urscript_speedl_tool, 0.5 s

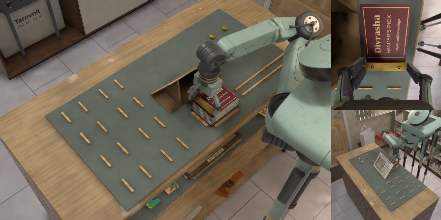R 132 1111 860, 0 100 0, 66 0 -75, 100. Base. Camera 1198, -1 80 60, 100 1 0

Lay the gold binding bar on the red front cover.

speedl(in_tool([0.000, 0.000, 0.012, 0.00, 0.00, 0.00]), a=5)
rq_move(11)
set_base([0.000, 0.000, 0.000])
